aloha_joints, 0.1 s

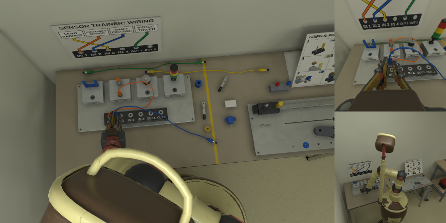R joints -75 -5 84 82 68 -42 -21, 329 453 169, 73 30 -62, 37 -93 -2, 13. Torso joints 384. Camera 77 146 1485, 25 8 -96, 30 -95 0
[-1.313, -0.089, 1.465, 1.439, 1.188, -0.740, -0.359, 0.10, 0.384]

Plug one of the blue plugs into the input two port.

[-1.289, 0.051, 1.516, 1.312, 1.076, -0.787, -0.286, 0.00, 0.383]
